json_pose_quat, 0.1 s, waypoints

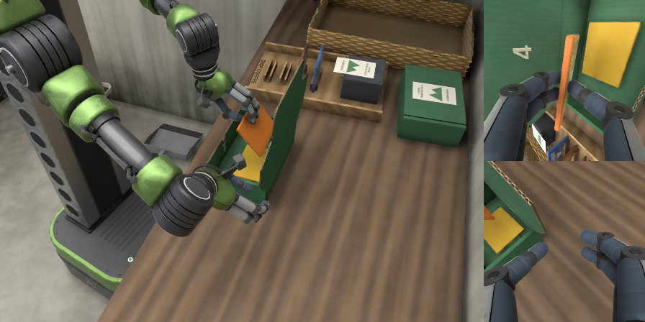R 655 -128 967, 38 61 -70, 86 -51 1, 39, tips 0 -29 145, 12 28 147, -12 28 146. L 517 79 961, 74 14 -66, -65 -12 -75, 3, tips 0 11 145, 12 -9 147, -12 -10 146. Base. Camera 933 -601 1687, -36 56 -74, 84 54 0
{"right": {"position": [0.655, -0.128, 0.967], "rotation": [0.187, -0.799, -0.458, -0.342], "gripper": 0.039, "thumb": [0.000, -0.029, 0.145], "index": [0.012, 0.028, 0.147], "middle": [-0.012, 0.028, 0.146]}, "left": {"position": [0.517, 0.079, 0.961], "rotation": [0.321, -0.700, 0.582, -0.261], "gripper": 0.003, "thumb": [0.000, 0.011, 0.145], "index": [0.012, -0.009, 0.147], "middle": [-0.012, -0.010, 0.146]}, "base": [0.000, 0.000, 0.000]}

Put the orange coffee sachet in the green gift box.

{"right": {"position": [0.654, -0.128, 0.967], "rotation": [0.184, -0.798, -0.460, -0.342], "gripper": 0.040}, "left": {"position": [0.528, 0.060, 0.933], "rotation": [0.303, -0.707, 0.588, -0.249], "gripper": 0.000, "thumb": [0.000, 0.004, 0.142], "index": [0.012, -0.003, 0.145], "middle": [-0.012, -0.006, 0.145]}}
